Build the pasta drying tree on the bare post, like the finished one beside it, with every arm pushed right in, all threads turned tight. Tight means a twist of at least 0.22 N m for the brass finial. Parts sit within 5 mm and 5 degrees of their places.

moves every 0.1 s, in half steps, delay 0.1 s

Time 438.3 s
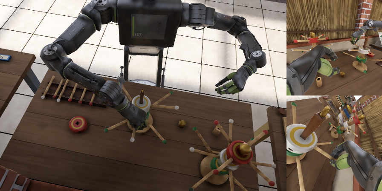C559 R504715339496598479598500482007t515536624i523558625m506558625r490543556l478542550e420670393 L600702384427567489523539589030t515476625i524431626m506431625r490460566l479461560e639696484

R498502496502500499500
R499500494503498501500
R499500492
R498500495500498500500
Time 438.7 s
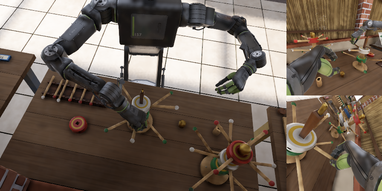C559 R504715338496598480598501483007t515536624i523558625m506558625r490543556l478542550e421670392 L599702384427567489523539589030t515476625i524431626m506431625r490460566l479461560e639696484

hold
hold
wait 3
Ri499494498m500495498
hold
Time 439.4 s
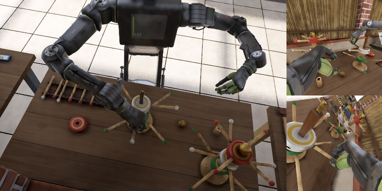C559 R504715337496598480599501483007t515536624i523558625m506558625r490543556l478542550e421670392 L600702384427567489523539589030t515476625i524431626m506431625r490460566l479461560e639696484

hold
R499502503
R500502504
R501502506
